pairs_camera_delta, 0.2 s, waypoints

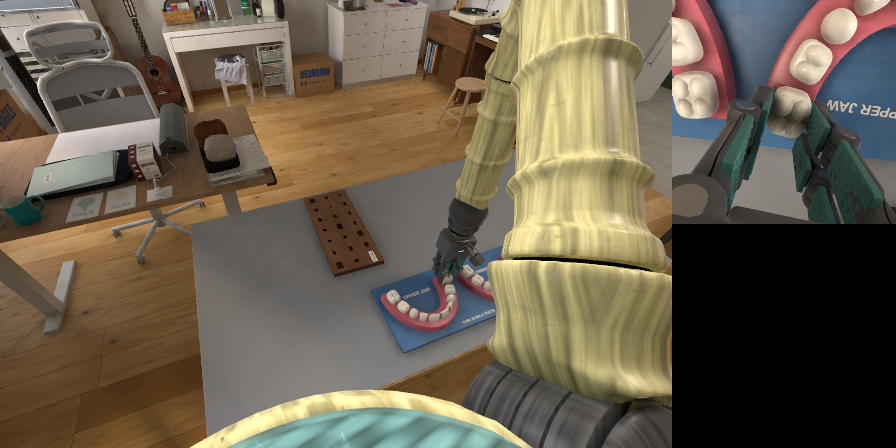R 315 135 910, 0 72 69, -98 15 -15, 28. Base. Head -30 45. Camera 810, 0 -71 -71

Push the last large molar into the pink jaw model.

position x=+0 y=+10 z=+8 rotation rx=+0.2 ry=+0.0 rz=+0.1 grip=-28 | base forward=+0 left=+0 turn_left=+0.0 | head pan=-0.1 tilt=+0.0
